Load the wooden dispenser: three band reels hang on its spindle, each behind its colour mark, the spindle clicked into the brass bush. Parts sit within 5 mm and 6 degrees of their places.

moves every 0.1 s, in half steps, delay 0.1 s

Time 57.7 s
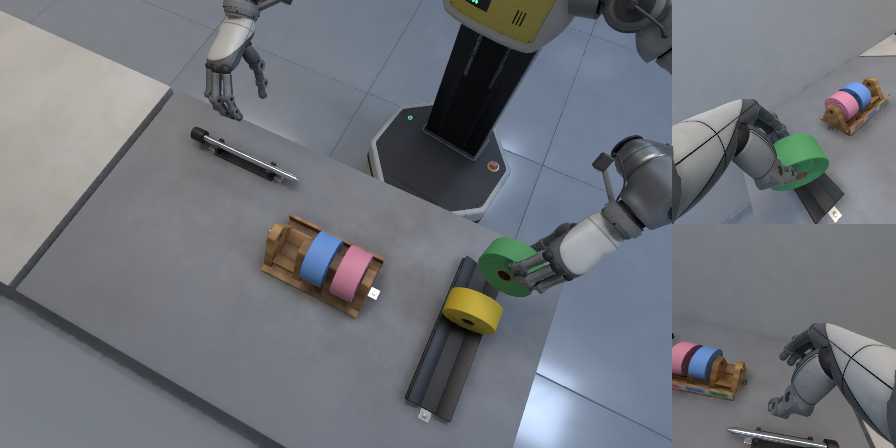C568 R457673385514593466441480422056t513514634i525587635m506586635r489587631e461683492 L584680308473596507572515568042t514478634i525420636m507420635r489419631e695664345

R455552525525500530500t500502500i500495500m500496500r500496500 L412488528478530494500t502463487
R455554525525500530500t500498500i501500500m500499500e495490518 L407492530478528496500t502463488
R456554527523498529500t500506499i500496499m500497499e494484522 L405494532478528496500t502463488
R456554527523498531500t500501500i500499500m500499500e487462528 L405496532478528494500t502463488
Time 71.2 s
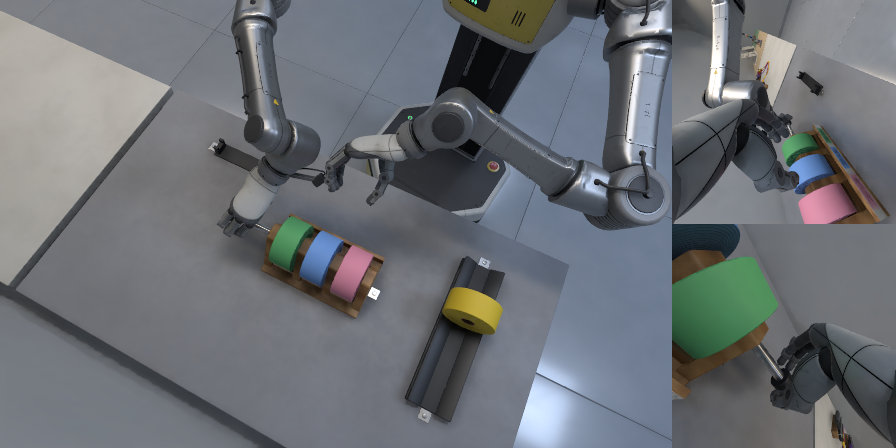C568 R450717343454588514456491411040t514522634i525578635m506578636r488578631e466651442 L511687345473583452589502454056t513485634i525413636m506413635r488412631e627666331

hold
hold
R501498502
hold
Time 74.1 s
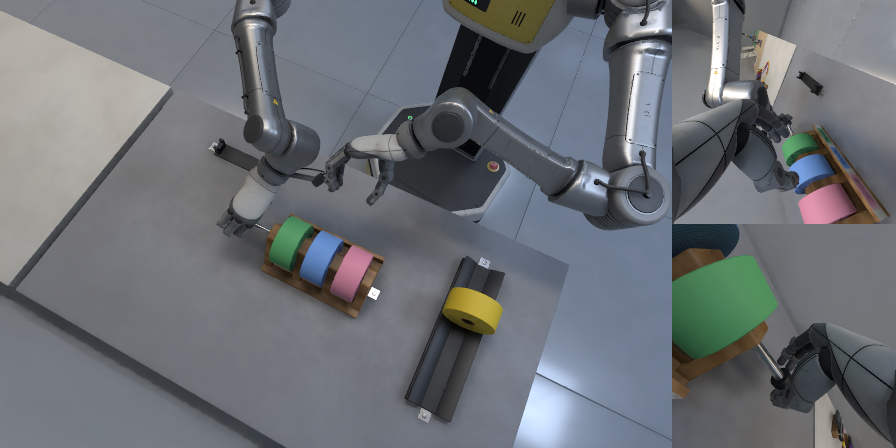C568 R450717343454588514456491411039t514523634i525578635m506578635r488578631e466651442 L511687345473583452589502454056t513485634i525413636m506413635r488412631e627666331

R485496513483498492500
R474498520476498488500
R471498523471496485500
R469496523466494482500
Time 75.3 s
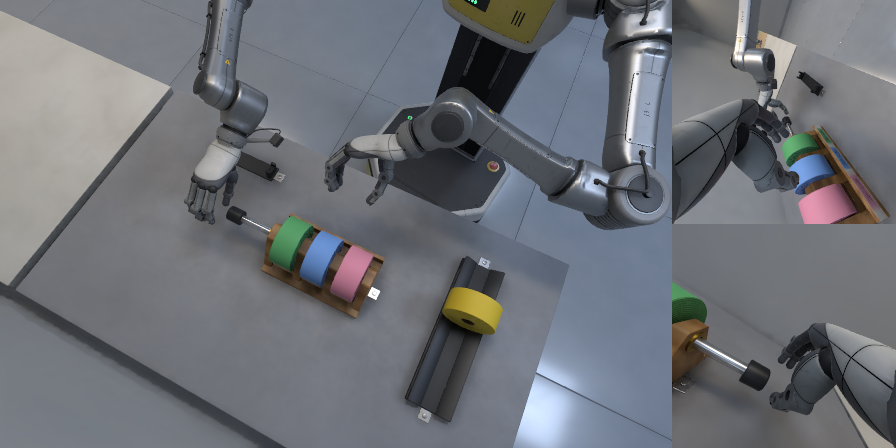C568 R437714347483589457454455423048t513519634i525582635m506583635r488583631e456662473 L511687345473583452589502454056t513485634i525413636m506413635r488412631e627666331

R509492487481498491500
R521494486488498495500
R529496486
R540496481
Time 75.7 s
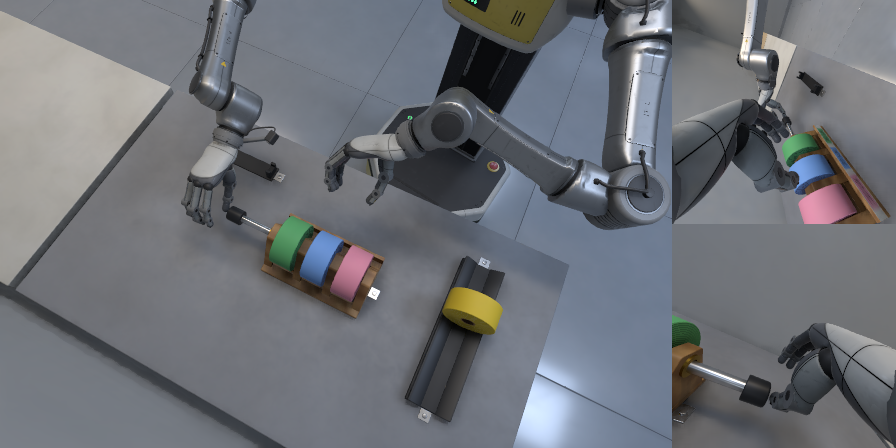C568 R438712343491583445452448430048t513519634i525582635m506583635r488583631e457667475 L511687345473583452589502454056t513485634i525413636m506413635r488412631e627666331

R553496475
R564496470
R566496467 L506498498
R558496471
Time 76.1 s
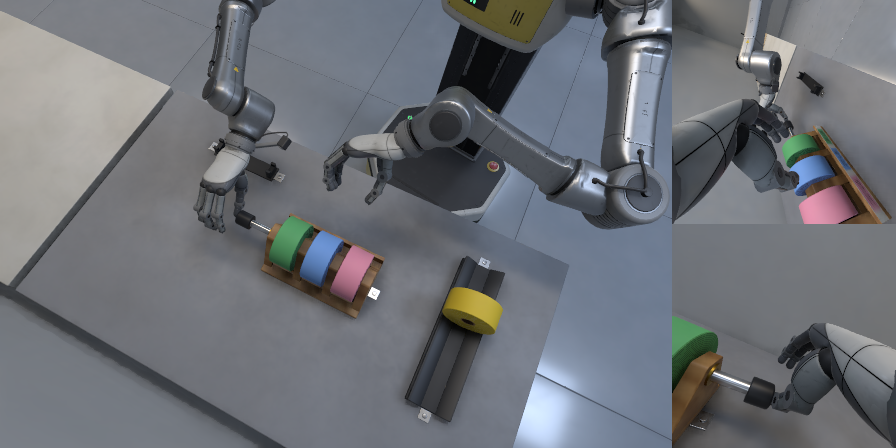C568 R448712339491583444452447430048t513519634i525582635m506583635r488583631e459672471 L511687345473583452589502453056t513485634i525413636m506413635r488412631e627666331

R544496479
R537496484
R537496484
R539496483t500501501
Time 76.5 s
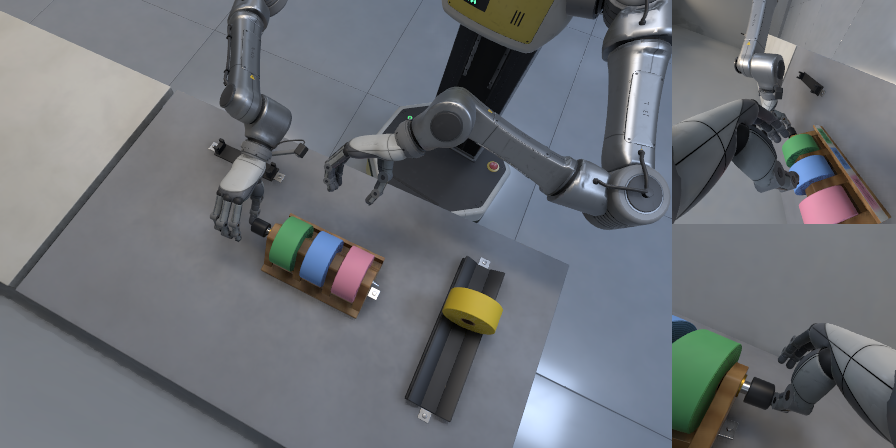C568 R453712335490583444452447430048t513518634i525582635m506583635r488583631e461674468 L511687345473583452589502454056t513485634i525413636m506413635r488412631e627666331

R535496484
R535496484
Rt500501500
R532498487
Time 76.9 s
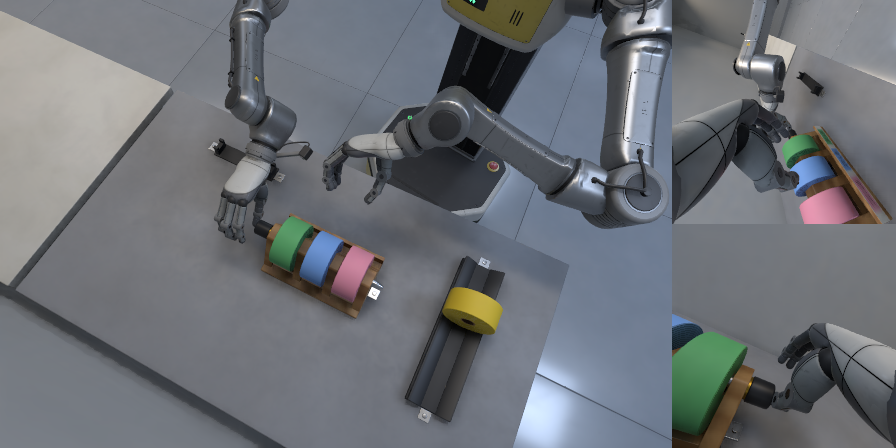C568 R455712335489583445453447429048t513519635i525582635m506583635r488583631e461675467 L510687345473583452588502453056t513485634i525413636m506413635r488412631e627666331

hold
hold
hold
hold
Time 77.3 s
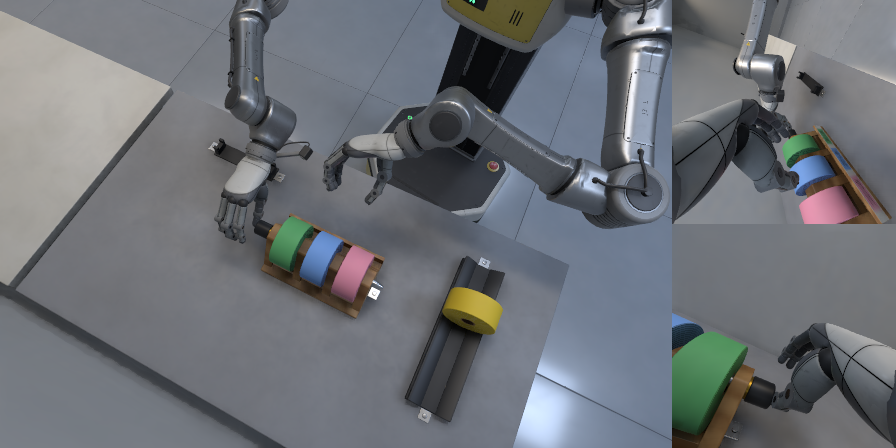C568 R455712335489583445454447429048t513519634i525582635m506583635r488583631e461674467 L511687345473583452589502453056t513485634i525413636m506413635r488412631e627666331

Rt500501499
R530498488
R513498496
R496492507t500499500i500502500m500502500r500502500
R489464520501504504500t499495500i500506500m500505500r500506500
R485434529506504513500t499491500i500508500m500507500r500508500
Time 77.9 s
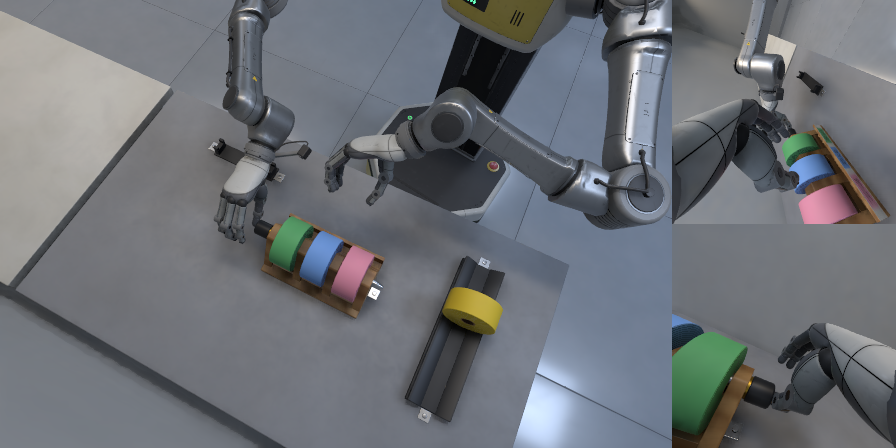C568 R455711335490583445454447429050t513518634i525584635m506584635r488584631e460672469 L512687344473583452589502454056t513485634i525413636m506413635r488412631e628666331

R491418534509502518500t499493500
R498420530511502518500
R501436520510500514500
R503456512507500510500t500501500
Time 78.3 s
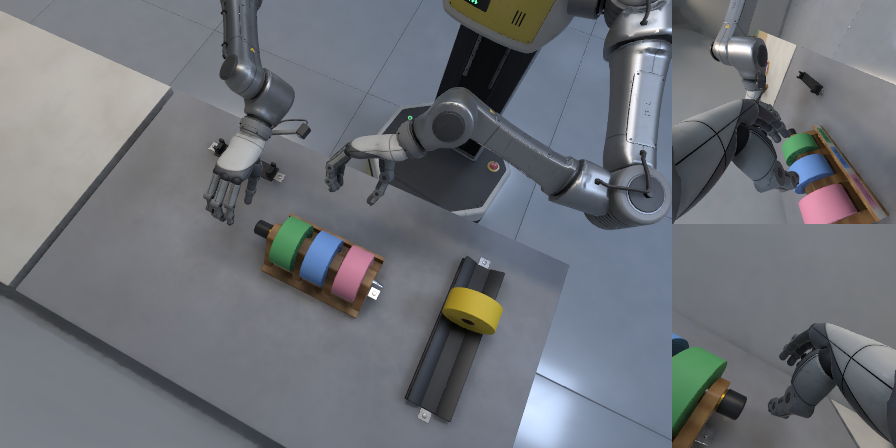C568 R452696341480584449459446427064t512511634i525590635m506590635r488591631e456663472 L511687345473583452589502454056t513485634i525413636m506413635r488412631e627666331

R502476506t500501500
hold
hold
R502498501501500502500
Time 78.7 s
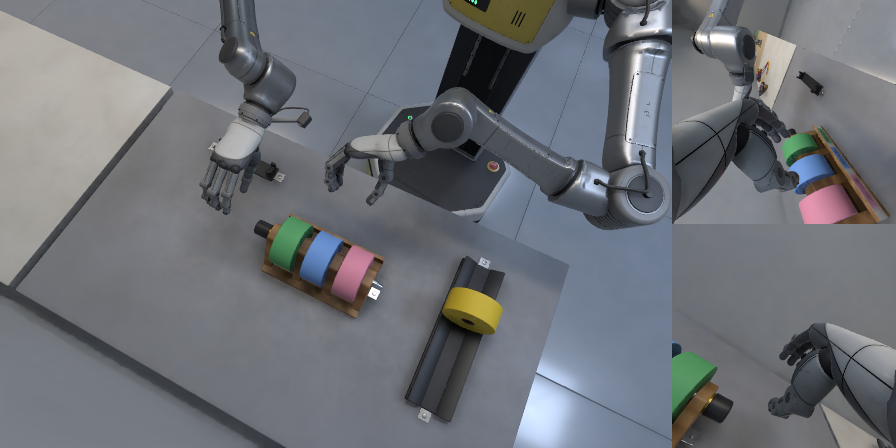C568 R452691343476584452461446425063t512511634i525591635m506590635r488591631e455658473 L511687345473583452589502454056t513485634i525413636m506413635r488412631e627666331

hold
hold
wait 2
R504498501
hold
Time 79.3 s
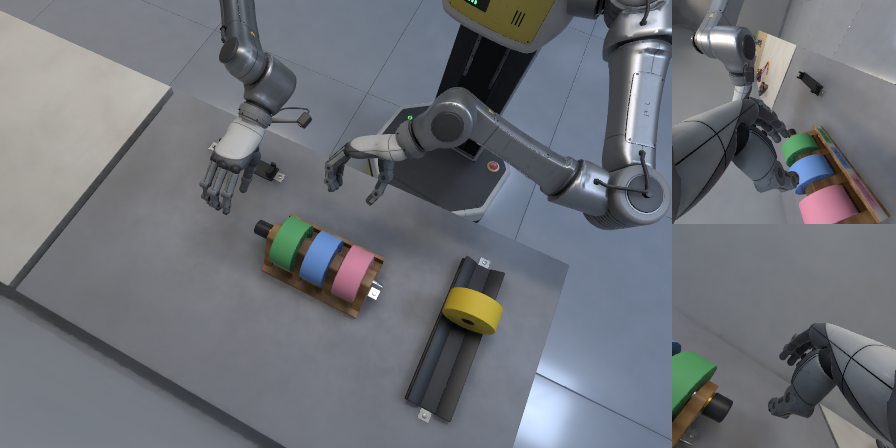C568 R452691343475584452462446425063t512511634i525591635m506590635r488591631e455658473 L511687345473583452589502454056t513485634i525413636m506413635r488412631e627666331

hold
hold
hold
hold
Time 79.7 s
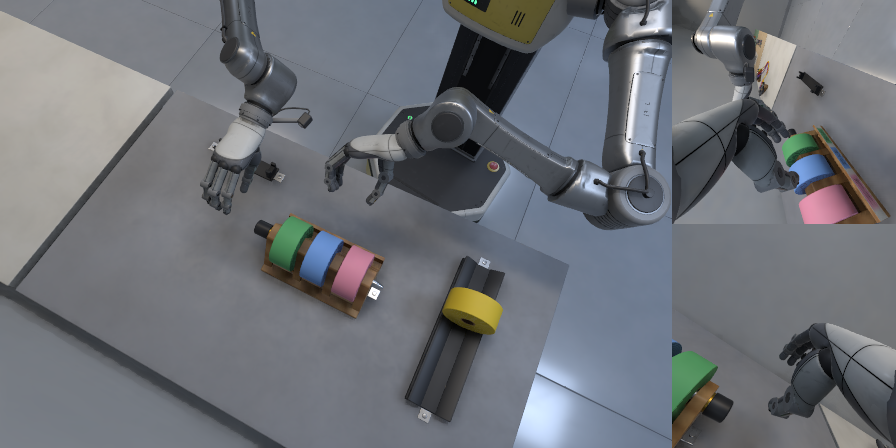C568 R452691343475584452462446425063t512511634i525591635m506590635r488591631e455658473 L511687345473583452589502454056t513485634i525413636m506413635r488412631e627666331

hold
hold
hold
hold
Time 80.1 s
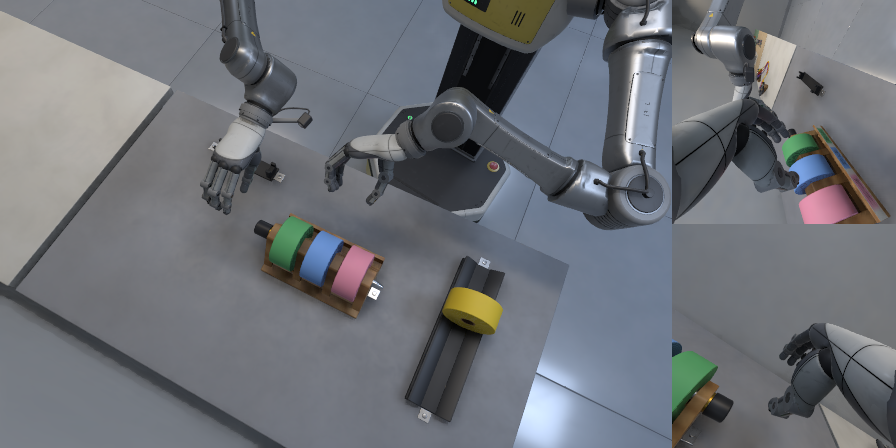C568 R452691343475584452462446425063t512511634i525591635m506590635r488591631e455658473 L511687345473583452589502454056t513485634i525413636m506413635r488412631e627666331

done
